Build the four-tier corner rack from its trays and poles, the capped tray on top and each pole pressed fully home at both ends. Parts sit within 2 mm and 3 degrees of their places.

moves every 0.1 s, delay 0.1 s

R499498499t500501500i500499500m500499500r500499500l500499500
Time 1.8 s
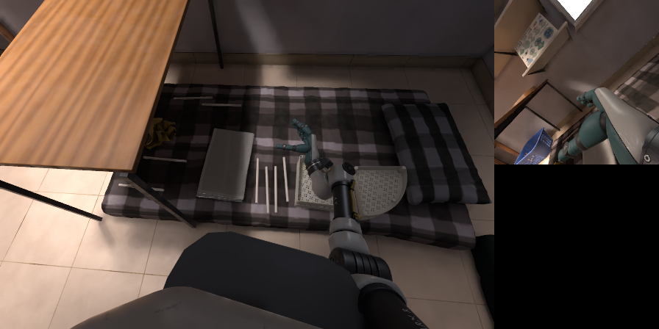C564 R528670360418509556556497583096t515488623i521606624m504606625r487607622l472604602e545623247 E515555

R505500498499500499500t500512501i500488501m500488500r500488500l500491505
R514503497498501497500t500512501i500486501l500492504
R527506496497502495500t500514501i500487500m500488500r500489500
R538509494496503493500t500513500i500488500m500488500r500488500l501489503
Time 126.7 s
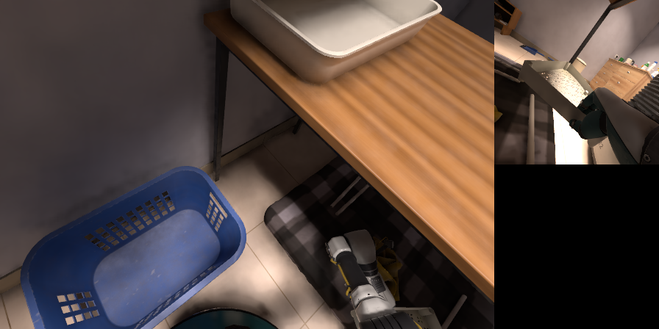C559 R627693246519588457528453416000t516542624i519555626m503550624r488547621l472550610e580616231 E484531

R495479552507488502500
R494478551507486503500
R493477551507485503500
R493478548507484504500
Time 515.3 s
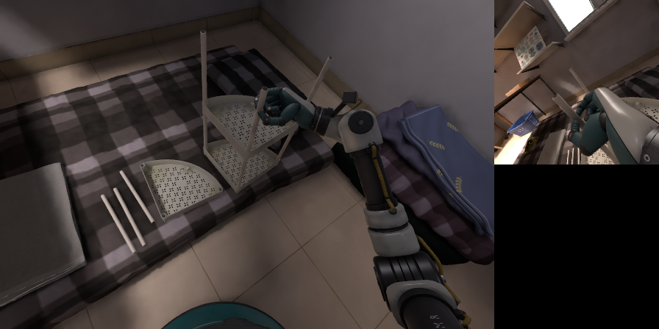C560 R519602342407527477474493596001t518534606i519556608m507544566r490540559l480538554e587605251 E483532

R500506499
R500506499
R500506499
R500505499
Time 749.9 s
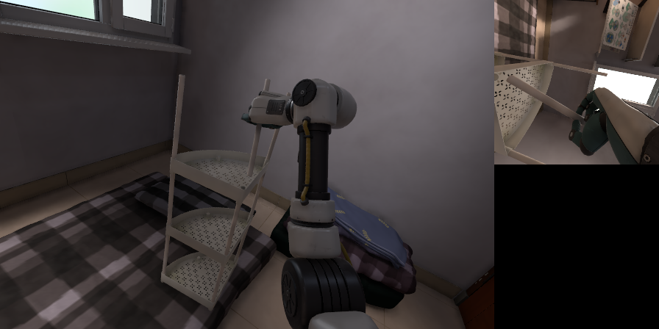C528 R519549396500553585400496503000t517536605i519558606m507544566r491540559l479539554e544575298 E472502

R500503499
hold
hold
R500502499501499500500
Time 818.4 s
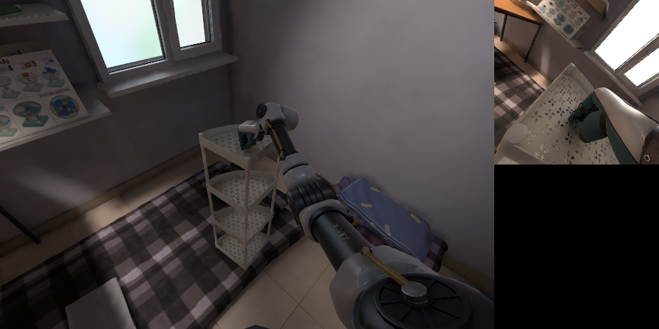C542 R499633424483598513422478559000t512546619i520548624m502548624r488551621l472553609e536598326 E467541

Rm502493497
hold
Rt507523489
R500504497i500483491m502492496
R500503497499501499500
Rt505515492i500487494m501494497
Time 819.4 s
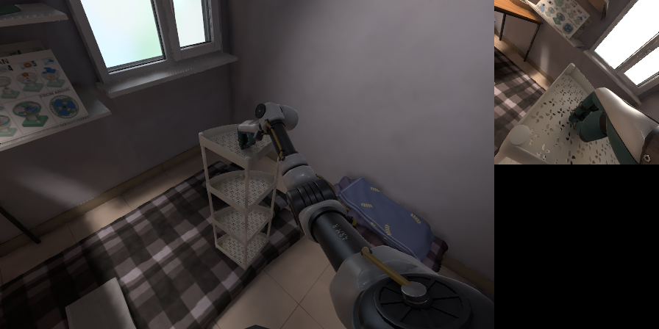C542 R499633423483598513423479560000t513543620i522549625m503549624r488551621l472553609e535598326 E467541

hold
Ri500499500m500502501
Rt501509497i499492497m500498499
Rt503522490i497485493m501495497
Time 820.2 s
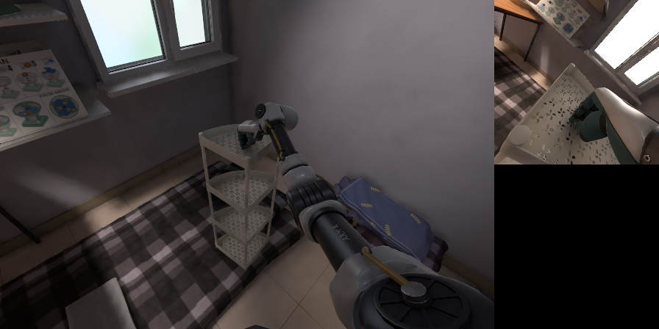C542 R499633423483598513423479560000t511546620i519546624m503550624r488551621l472553609e536598325 E467541

R499499499i500485492m502491496
R499498498
hold
Rt505515493i499490496m501493497
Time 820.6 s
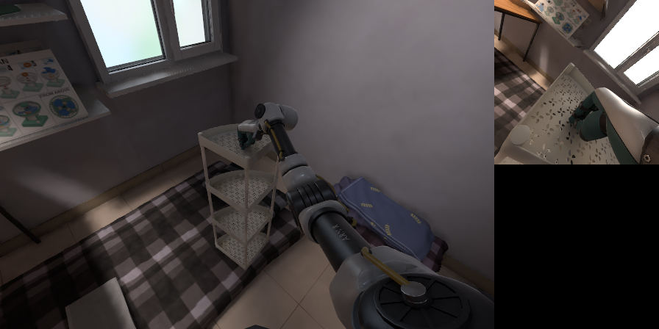C542 R499633423483598513423479561000t512547620i521545623m504550625r488551621l472553609e535598325 E467541

Rt504507497i500495498m500495498
Rt503499500i501499500m500498499
Rt502492502i501503501m500500501
Rt501493502i501504502m500501501
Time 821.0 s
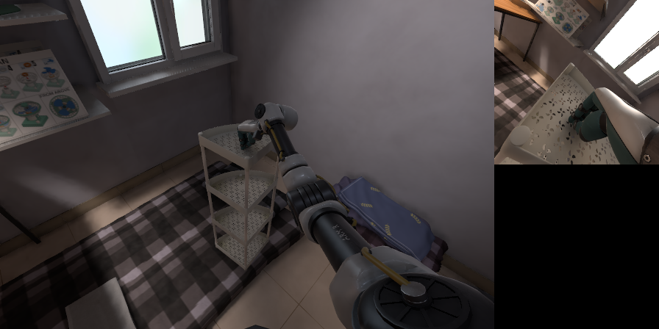C542 R499633423483598513423479561000t512543620i522547625m503550625r488551621l472553609e536598325 E467541

hold
R500499499
Rt501503499i499497499m500499499
R499500499500499500500t503517493i498490495m501495497
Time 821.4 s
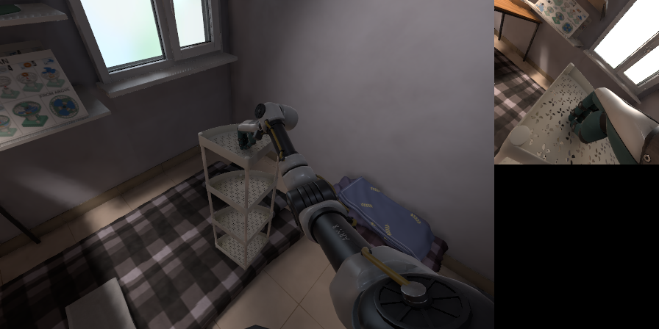C542 R499632423483598513423479561000t513540621i523549625m503550625r488551621l472553609e535598325 E467541

R498501499t505528486i498483492m501491495
R498500499500499500500t505526486i497485492
R499501499t506524487i499484492
R499501499500499500500
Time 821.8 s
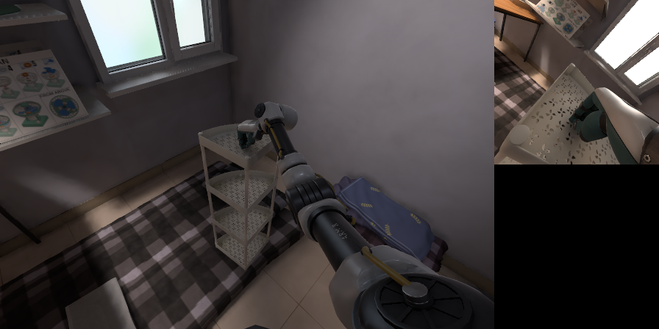C542 R499633424483598513423479560000t511546620i519548624m502549624r488551621l472553609e535597326 E467541

Rt508524488i500483491
Rt508524488
hold
Rt506520489i500486493m502493497
Rt505512494i500491496m502495498
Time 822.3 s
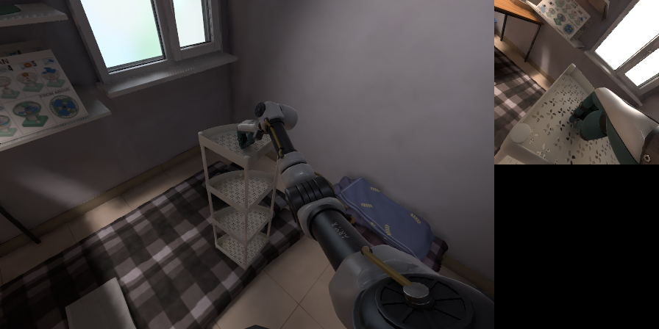C542 R499633424483598513422479559000t511547620i520547624m502549624r488551621l472553609e535597326 E467541

Rt504504497i502495498m501498499
Rt502495501i502500501m501500501
Rt501492502i500503501m500501501
hold
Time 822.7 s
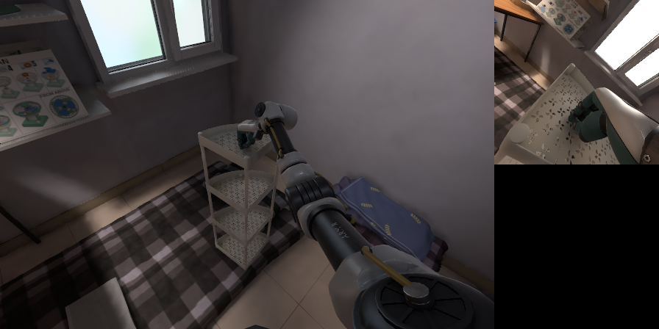C542 R499633424483598513422479559000t513542621i522549625m504549624r488551621l472553609e535597326 E467541

hold
Rt502508497i499493498m500498500
Rt503521490i498486493m501495497
Rt504527486i497483491m501493496
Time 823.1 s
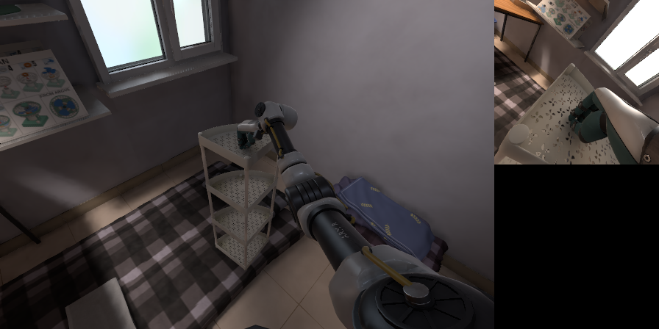C542 R498633424483598513422479559000t514545620i525546624m504548624r488551621l472553609e535597326 E467541

Rt504524488i495487493
Rt504519490i496491495
Rt505518490i498487494
Rt507519490i500486493m503491496
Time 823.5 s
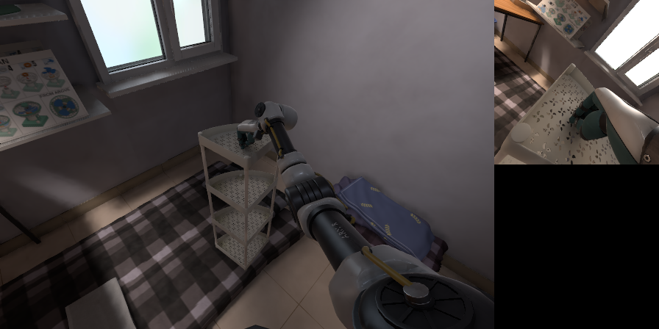C542 R498633424483598513422479559000t512550619i519545623m502550624r488551621l472553609e535597326 E467541

R500501498
Rt505518489m501491496
Rt504512493i500492497m499493498
Rt503504497i502497499m500496499
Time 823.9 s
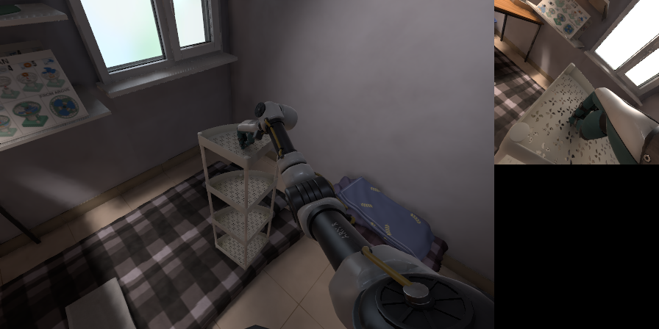C542 R499633424483598513422479559000t512550619i521545624m502550624r488551621l472553609e535597326 E467541

Rt501495501i501501501m501499501
Rt500489503i500506502m501501502
Rt499490502
Rm500502501
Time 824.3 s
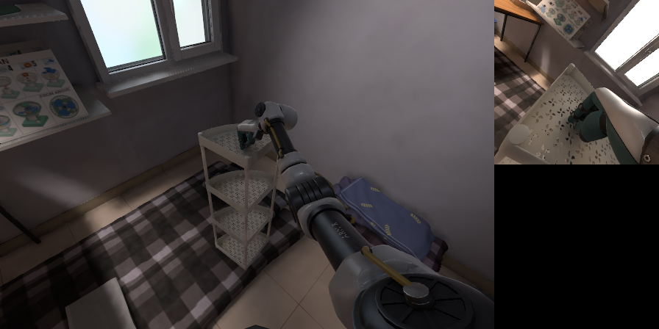C542 R499633424483598513422478559000t513545619i523547624m504548624r488551621l472553609e535597326 E467541

R500501497i501504501
R501500497
R501499498t499492502i502505502
R501498498t499492502
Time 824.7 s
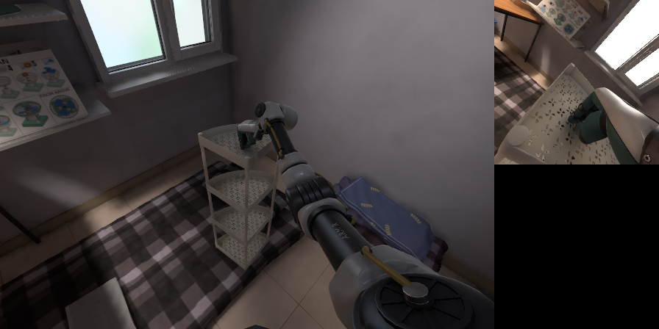C542 R499633424483598513422479559000t513544619i523546624m503548624r488551621l472553609e535597326 E467541

Rt498492502
hold
Rt501511496i499494498m500498499
Rt504524490i497487494m501494497
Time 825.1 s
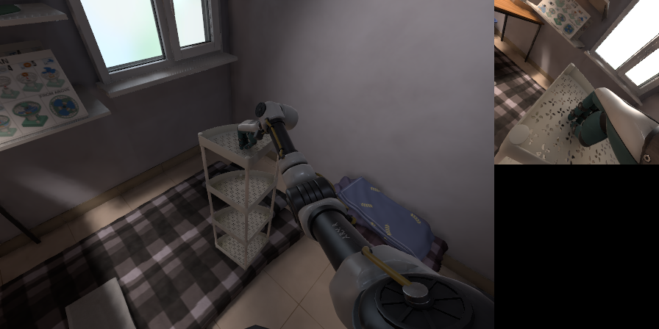C542 R499633424483598513422479559000t512540620i524549625m503549624r488551621l472553609e535597326 E467541

Rt505528487i497485492m501492496
Rt505523489i496490495
Ri498490495
Ri502488494
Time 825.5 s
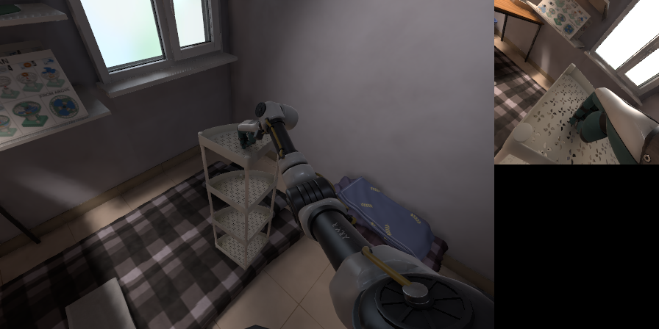C542 R499633424483598513422479559000t510548618i518543623m501552625r488551621l472553609e535597326 E467541

Rt508521490i502489494
hold
R500499497t507514494i502493497m503491496
Rt505506497i503497499m503494497
R500499497t502497500i501502501m502496498
Rt500489503i499507503m501498500
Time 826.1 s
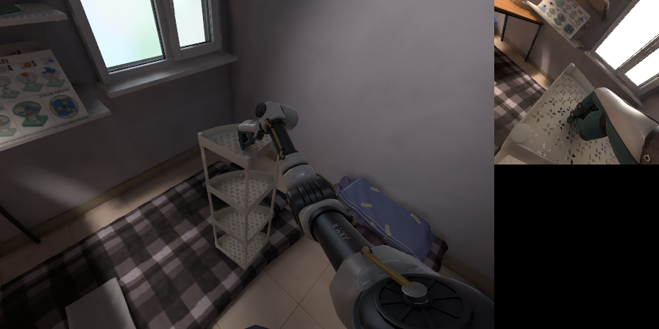C542 R499633423483598513422479559000t513548619i524544623m503551625r488551621l472553609e535598326 E467541

R500497498
R500495498t500492503
R499491498t500493502
R499487498
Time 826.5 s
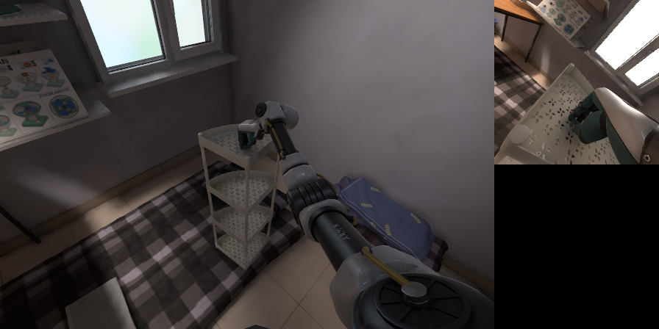C542 R499631423483598513422479559000t513539621i523550626m504549625r488551621l472553609e536598325 E467541

R500479498t501511496i499493497m501496497
R500472498t504524490i498486494m501493496
R500465499t504529486i498484492m501492495
R500462498t503518492i496493497m500494497
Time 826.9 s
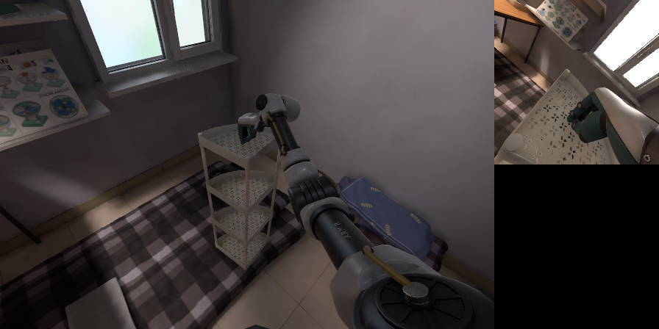C542 R499622423483598513422479559000t514547619i524544623m504550625r488551621l472553609e536596327 E467541

R500467498t501507496i498497499m500495497
R500475498t501499499i501500500m500497498
R499486498t500491502i500505502m501499500
Rt500492502
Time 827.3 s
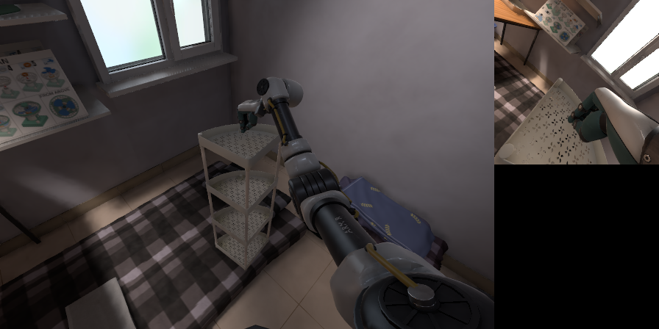C542 R499612423483598513422479559000t512544619i522545624m504550625r488551621l472553609e536592328 E467541

hold
hold
R509496498501502497500t500505499i500497499m500498499
R519493496503505495500t502519493i498490496m500494497
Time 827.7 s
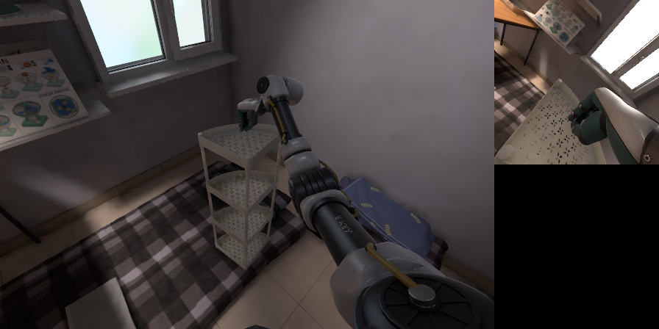C542 R500611423485598513422480560000t513540621i523548625m504550625r488551621l472553609e536593328 E467541

R531490494504509492500t504529485i497484492m501491495
R537490490505511490500t503519491i498490495m501493496
R540489486505513490500t502509496i500495498m500495497
R540490482505515490500t501500500i500501501m499497499
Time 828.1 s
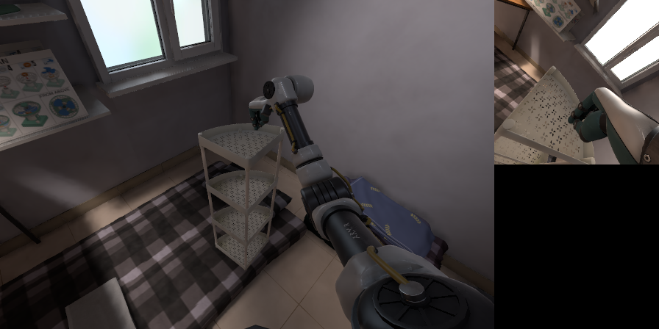C542 R515608420500598521430485570000t513546619i524543623m504551626r488551621l472553609e547598324 E467541

R539493479505517491500t499492502i499507502m500499499
R536498476504518493500
R531507475502519496500
R527514476500519499500m500499500
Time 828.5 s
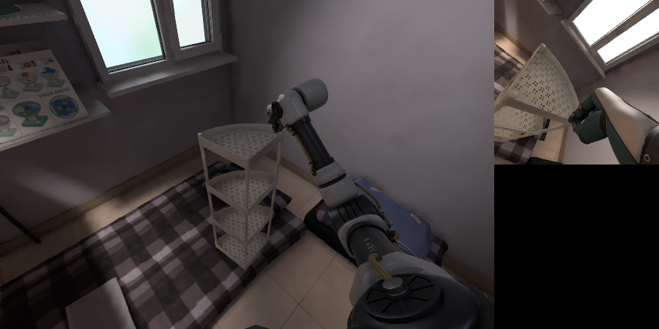C542 R531608411515596524449487585000t511542620i522545624m504550625r488551621l472553609e562604315 E467541

R523523480498518503500
R521530484496518505500
R519537488495518507500
R516540492495517509500
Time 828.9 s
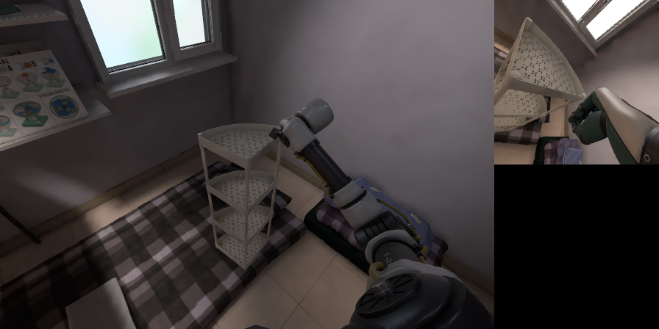C542 R539620404514598516473488596000t511540621i522546624m504550625r488551621l472553609e573606307 E467541

R515542495494516510500
R515544496494515511500i501504501
R513546497494515511500
R513548497494514512500t501499501
